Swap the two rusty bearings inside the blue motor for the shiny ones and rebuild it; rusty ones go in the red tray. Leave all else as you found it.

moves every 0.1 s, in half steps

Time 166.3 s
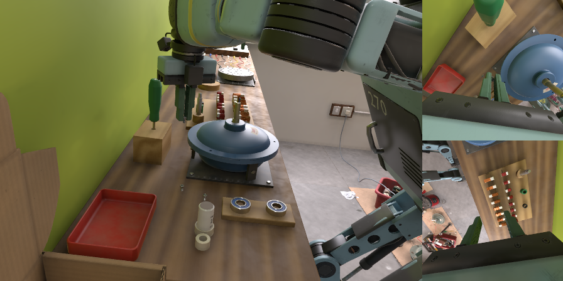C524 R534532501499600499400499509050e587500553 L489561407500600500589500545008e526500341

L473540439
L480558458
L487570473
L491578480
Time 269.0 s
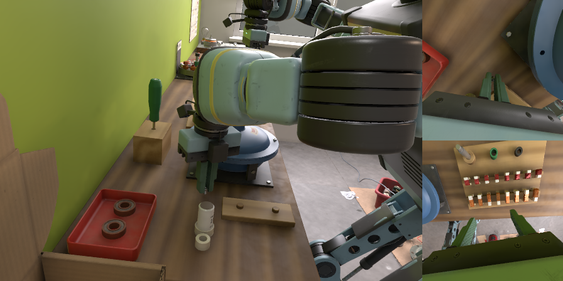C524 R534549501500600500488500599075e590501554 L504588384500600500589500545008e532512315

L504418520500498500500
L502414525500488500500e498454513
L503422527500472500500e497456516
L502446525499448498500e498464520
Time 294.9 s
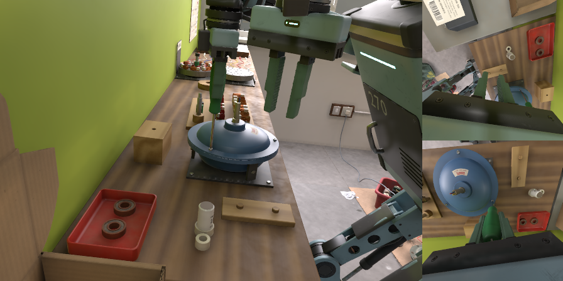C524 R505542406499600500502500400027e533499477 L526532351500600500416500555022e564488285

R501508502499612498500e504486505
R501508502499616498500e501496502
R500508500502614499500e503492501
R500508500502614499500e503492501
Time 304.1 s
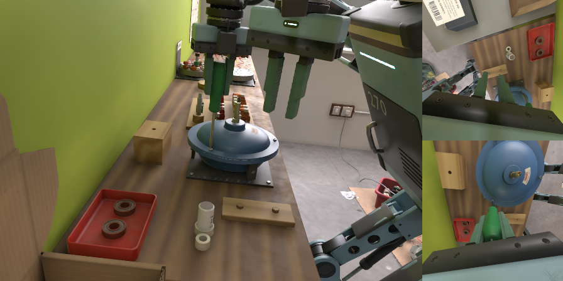C524 R506541406500600500598500522027e538483476 L525532351501600500416500555022e564489285

R502478499500414500500
R502482499502394499500
R500482500500392500500
R500482500500392500500
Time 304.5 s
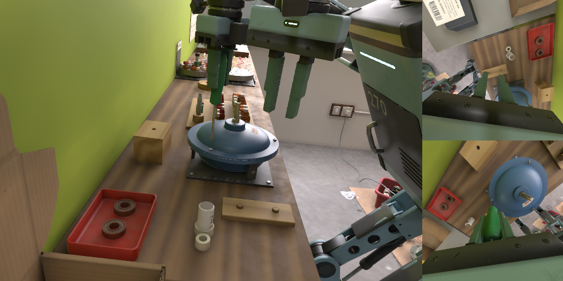C524 R506536405500600500551500586027e537485476 L526532351500600500416500555022e564489285

R500484500500392500500
R502490499501390502500 L500500500
R503498501500390500500
R501500502500392500500
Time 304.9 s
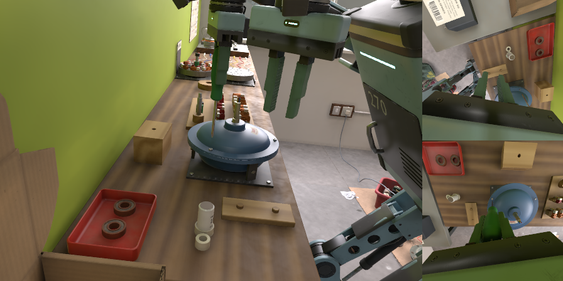C524 R506535406500600500473500596027e536488476 L526532351500600500416500555022e564489285

R499500503498392501500e497508503
R499500503500390500500
R499498503500390500500
R500500500500390500500
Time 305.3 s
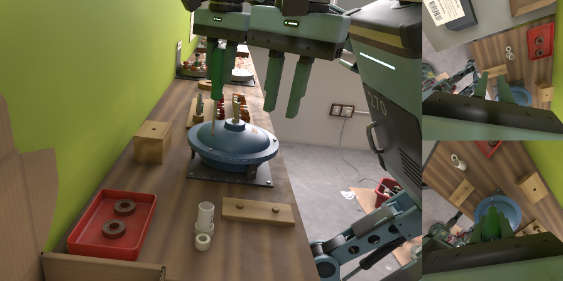C524 R506534406500600500412500547027e535491477 L526531351500600500416500555022e564489285

R498502501498392501500
R498500501500390500500
R498500501501390502500
R499500498500392500500
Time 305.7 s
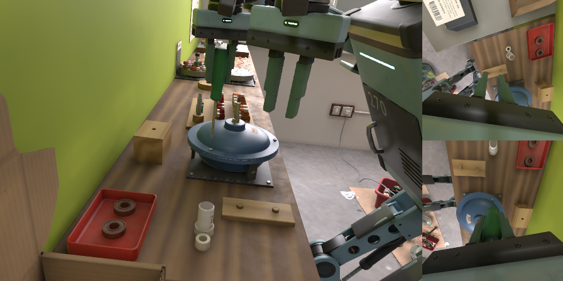C524 R506535406500600500405500468027e534494477 L526532351500600500416500555022e564489285

R498500501500392500500
R497500499500390500500
R497500499500390500500
R499500498500390500500
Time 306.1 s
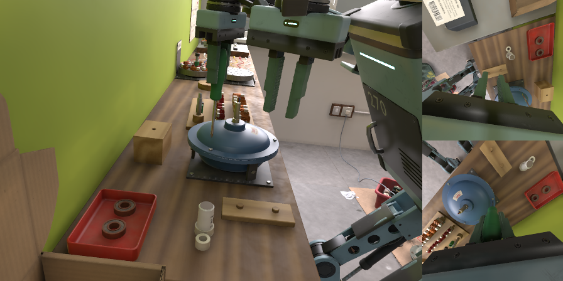C524 R505535406500600500458500409027e533497476 L526532351500600500416500555022e564489285

R501500497500392500500
R501500497500406500500
R499500498500422500500e502496499
R500500500500448500500
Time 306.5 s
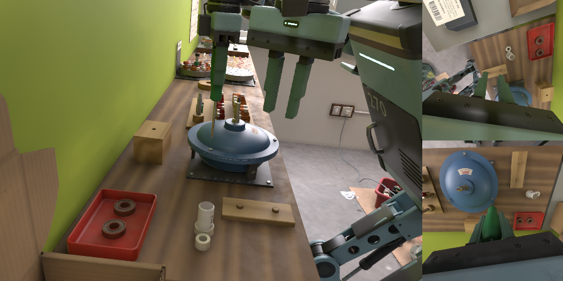C524 R505535406500600500521500402027e533498475 L525532351501600500416500555022e564489285

R500498500500470500500e503488503
hold
hold
R500504500500500500500
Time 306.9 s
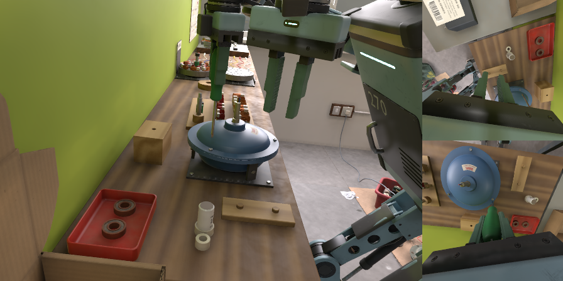C524 R505535406500600500529500404027e533497475 L526532351500600500416500555022e564489285

hold
R500502500
R503524501500510500500
R503544501500518500500
R500540500
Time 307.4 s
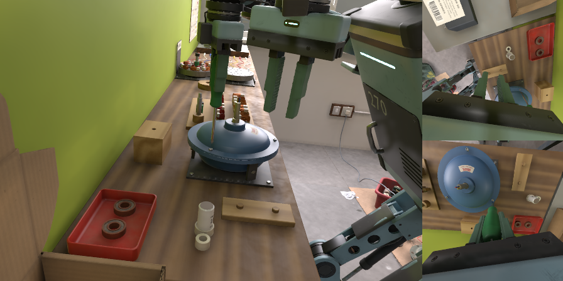C524 R506540406500600500523500403027e533499476 L526532351500600500416500555022e564489285

R500522500500506500500
R500510500500506500500
R501508502500518500500
R501508502500554500500
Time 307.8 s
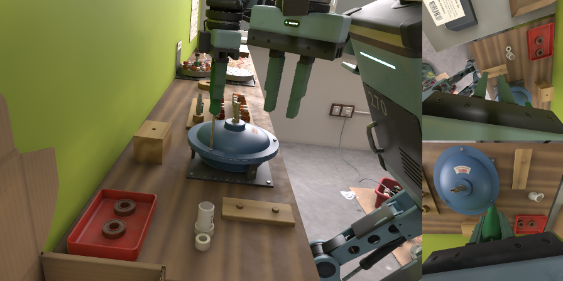C524 R505542406499600500515500401027e533500477 L526531351500600500416500555022e564489285

R501508502499592498500
R501508502499612498500
R501508502499616498500
R501508502499614498500
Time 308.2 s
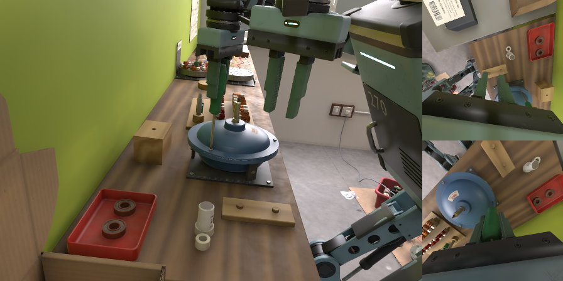C524 R506542406499600500444499417027e533499478 L526532351500600500416500555022e564489285

R503508501499616498500
R502508499501616497500e504484501
R502508499501616497500e503484497
R502508499502614499500
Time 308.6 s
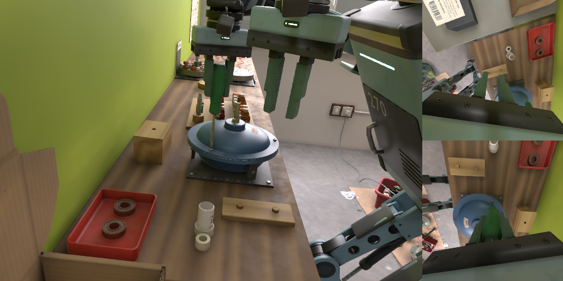C524 R506542406500600499403500477027e534496478 L526532351500600500416500555022e564489285

R502508499500614500500
R500508500499616498500
R499508498499616498500
R499508498501616497500
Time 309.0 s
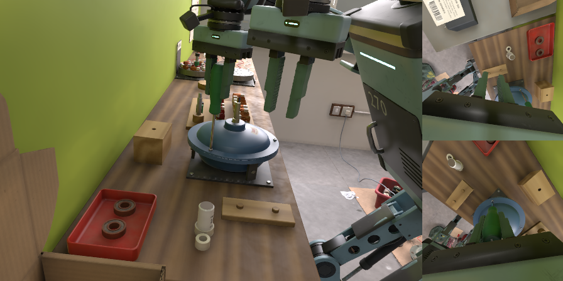C524 R506542406500600499425500566027e534494478 L526532351500600500416500555022e564489285

R499508498502616499500
R499508498500614500500e506480498
R500508500500614500500
R498508501500616500500
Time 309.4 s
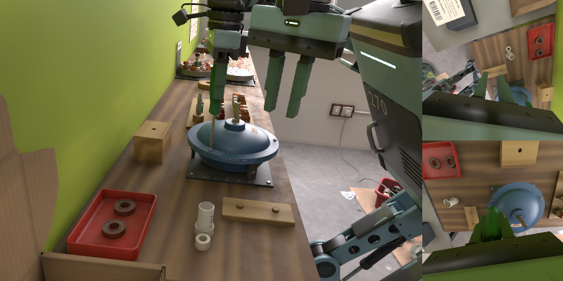C524 R506542406500600499500501600027e535490477 L526531351500600500416500555022e564488285

R497508499500616500500
R497508499502616499500
R498508501502614499500
R498508501500616500500
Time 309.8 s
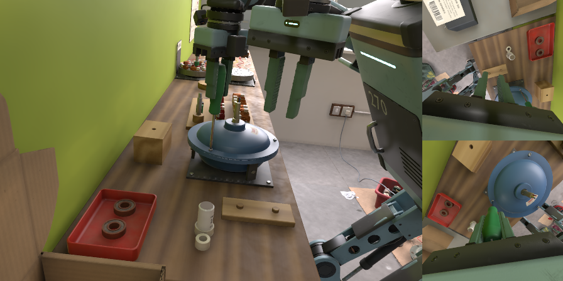C524 R506542405500600500575500566027e537486476 L526532350500600500416500555022e564489285

R498508501500608500500e509478495
R498508501500568500500
R498508501502526499500
hold
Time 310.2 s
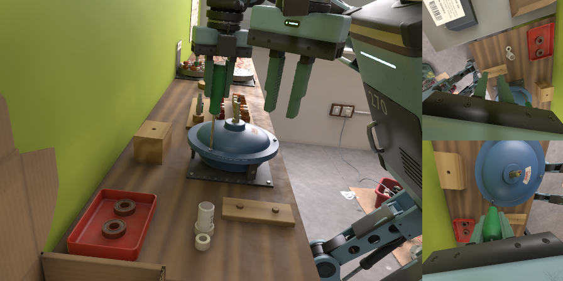C524 R506542405500600499598500521027e538483476 L526532351500600500416500555022e564489285

hold
R499496503
R499486503500492500500
R500478500500456500500
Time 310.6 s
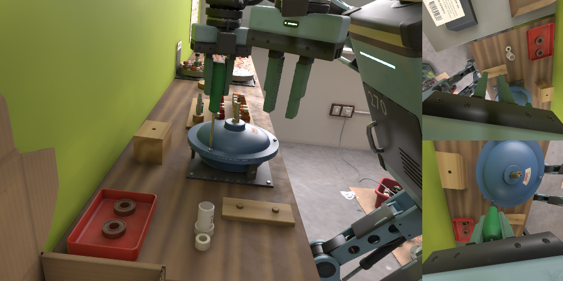C524 R506541406500600499596500527027e538483476 L525532351500600500416500555022e564489285

R504478499501414502500
R504482499501394502500
R502482499500392500500
R500484500500394500500
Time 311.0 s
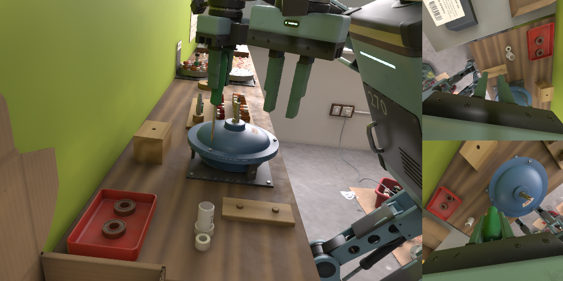C524 R506537405500600500551500586027e537485476 L526532351500600500416500555022e564489285

R503484501501392502500
R503490501501390502500
R501496502500390500500
R499500503500392500500
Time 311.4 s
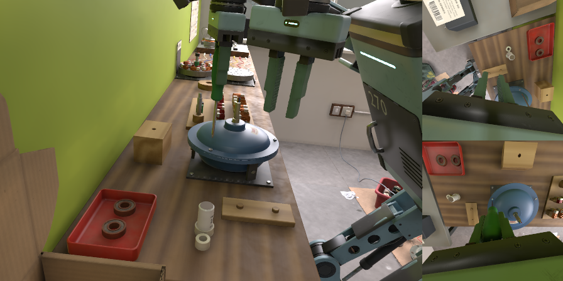C524 R506535406500600500473500596027e536488477 L526532351500600500416500555022e564489285

R499500503500392500500
R500500500500390500500e497508499
R500500500501390502500
R500500500501390502500
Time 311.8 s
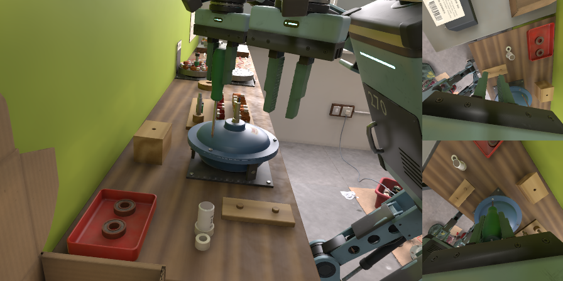C524 R506535406499600500412499547027e535491477 L526532351500600500416500555022e564489285

R499500503500390500500
R498500501500390500500
R498500501500390500500
R497500499500392500500
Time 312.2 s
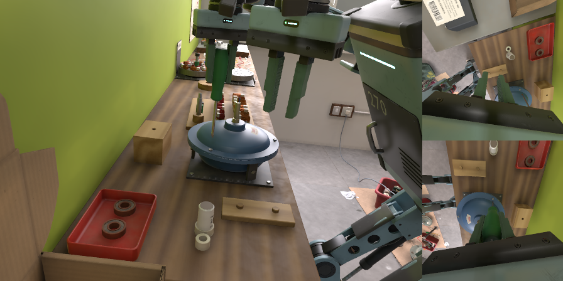C524 R506535406500600500405500468027e534494477 L525532351500600500416500555022e564489285

R497500499500392500500
R499500498500390500500
R500500500501390502500
R500500500501392502500
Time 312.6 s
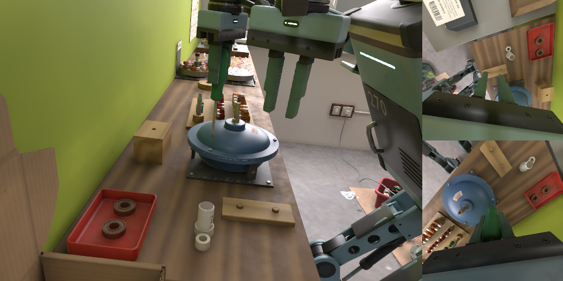C524 R506535406499600500458500409027e533497476 L526532351500600500416500555022e564489285

R499500498500392500500
R499500496500406500500
R499500498500424500500
R500500500500448500500e503490501
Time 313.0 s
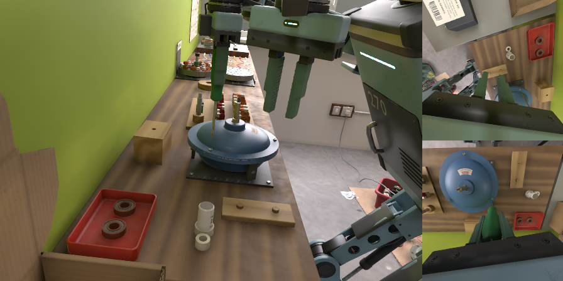C524 R506535406500600500520500402027e533499476 L525532351500600500416500555022e564489285

R500500500500470500500
hold
R500498500500496500500
R500500500
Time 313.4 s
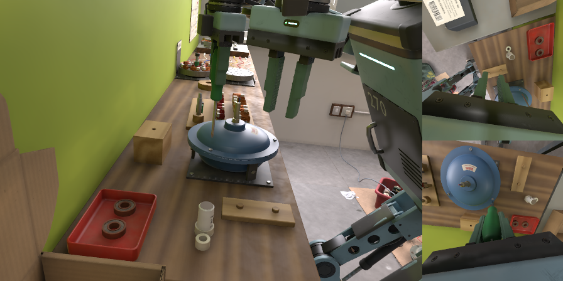C524 R505535406500600500529500404027e533497476 L526531351500600500416500555022e564489285

hold
R500504500500502500500
R500526500500510500500
R498546501500518500500
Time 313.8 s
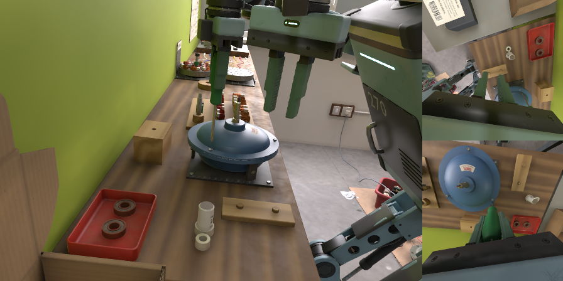C524 R505539406500600500525500403027e533498476 L526532351500600500416500555022e564489285

R498540501500514500500
R500522500500506500500
R500510500500506500500
R498508501500518500500
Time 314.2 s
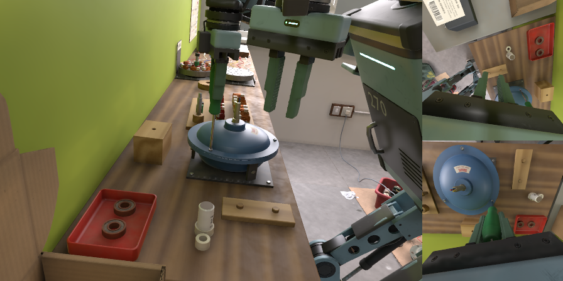C524 R505542406500600500519500402027e532501477 L526531351500600500416500555022e564489285

R498508501500554500500
R501508502500592500500e501492504
R501508502500612500500e503490508
R501508502499616498500e502492506
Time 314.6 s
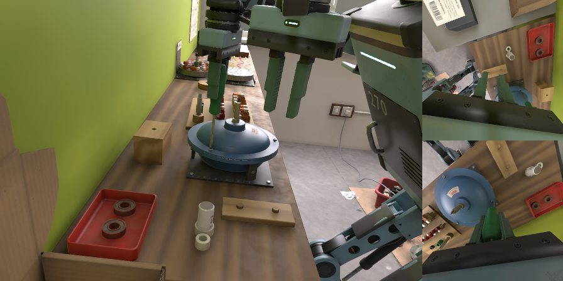C524 R505542406499600500462500407027e533499477 L526531351500600500416500555022e564489285

R501508502499616498500e500494500
R500508500500616500500e502490499
R502508499500616500500
R502508499500616500500
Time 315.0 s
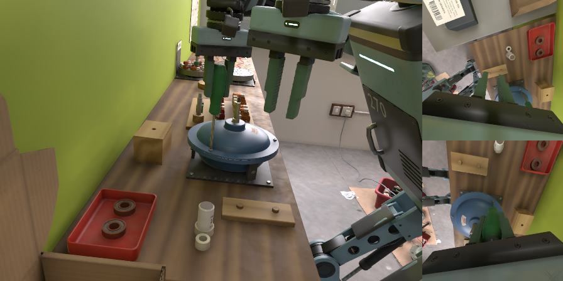C524 R506542406499600500402499478027e533497477 L526532351500600500416500555022e564490285

R500508500499616498500
R500508500499616498500
R501508497500616500500
R501508497500616500500
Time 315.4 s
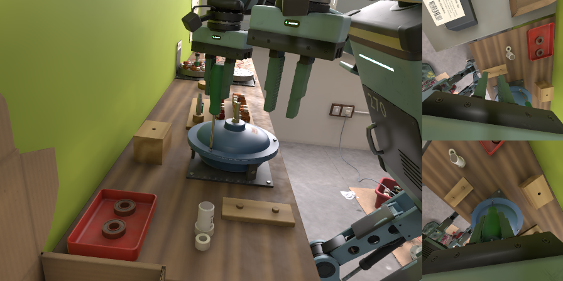C524 R506542406500600500414500550027e534495478 L526531351500600500416500555022e564489285

R499508498500616500500
R499508498500616500500
R499508498500616500500e506478498
R497508499500616500500
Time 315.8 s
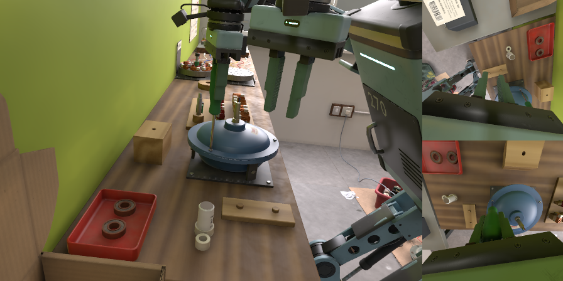C524 R506542406500600500491500600027e535491477 L526531351500600500416500555022e564489285

R497508499500616500500
R498508501500610500500 L498502501500500500500
R498508501500572500500
R498508501500530500500
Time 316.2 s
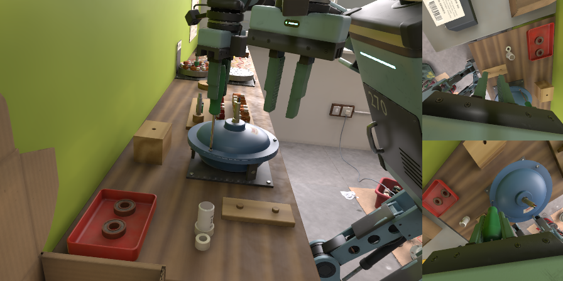C524 R506542405500600500550500587027e536488477 L526531351500600500416500555022e564489285

hold
hold
R498498501
R498486501500502500500
R500474500500492500500
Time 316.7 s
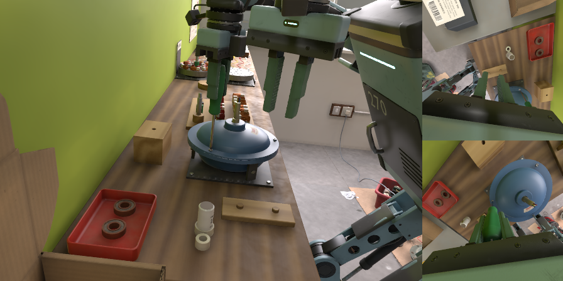C524 R506542405500600500550500587027e536488477 L525532351500600500416500555022e564489285

R504462499501478502500 L502500499
R515460495501452502500
R524464490500428500500
R535474484500410500500
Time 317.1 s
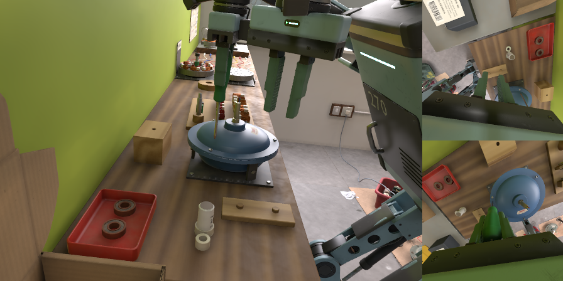C524 R508535405499600500527500596027e537485476 L526531351500600500416500555022e564489285

R546488480500398500500
R556496483500392500500
R559498488500390500500
R561500499500388500500
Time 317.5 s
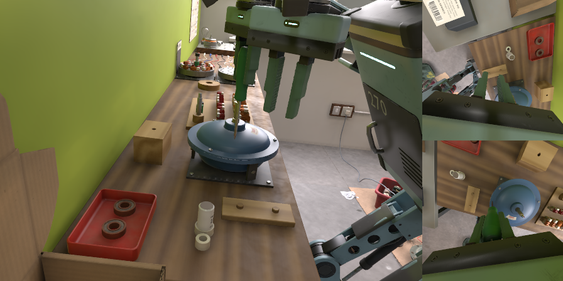C524 R518532401499600500453500588027e536487476 L526532351500600500416500555022e564489285

R559500507500390500500e497508516
R557500519500390500500
R554500524500390500500
R553500531502390499500
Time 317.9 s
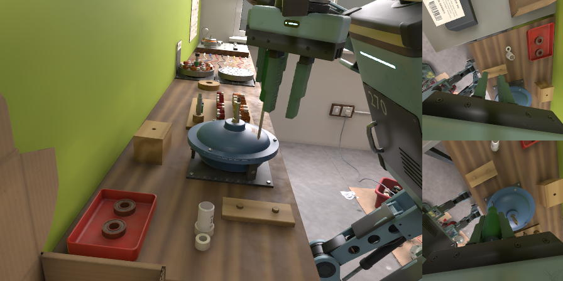C524 R532532404499600499401499516027e535490481 L526532351500600500416500555022e564489285

R548500537502390499500
R542500543499390498500e499518540
R535500547499388498500e505502547
R526498552500388500500e507504551
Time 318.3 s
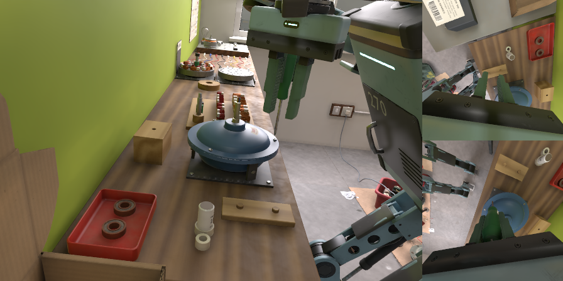C524 R541533413500600500421500438027e535493489 L525532351500600500416500555022e564489285

R519498555500392500500e506512549
R511502551502404499500e509504546
R508504542500420500500e510502543
R505506528500446500500
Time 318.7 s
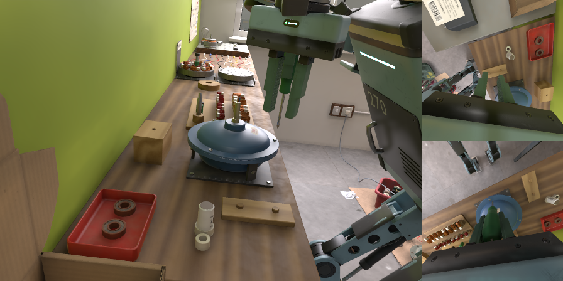C524 R544533424500600500481500402027e537494499 L525532351500600500416500555022e564489285

R503508516500470500500
R499504504500488500500
R500504500
R500502500
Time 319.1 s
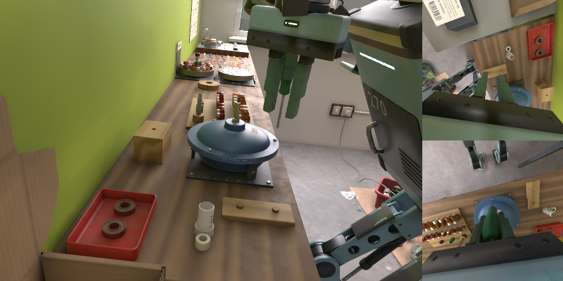C524 R545534426500600500494500400027e537496501 L525532351500600500416500555022e564489285

hold
hold
R500518500502542499500
R501532502502584499500
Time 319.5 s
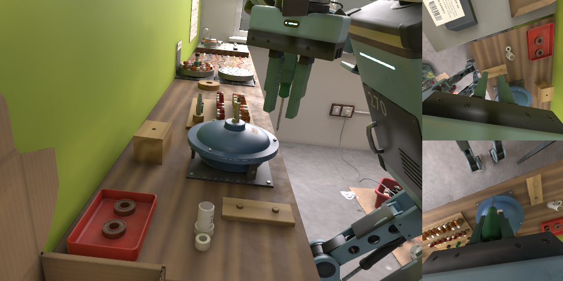C524 R545537426500600500473500404027e537497501 L526532351500600500416500555022e564489285

R501528502500600500500
R501516502500594500500e508480512
R501514502500560500500
R500518500
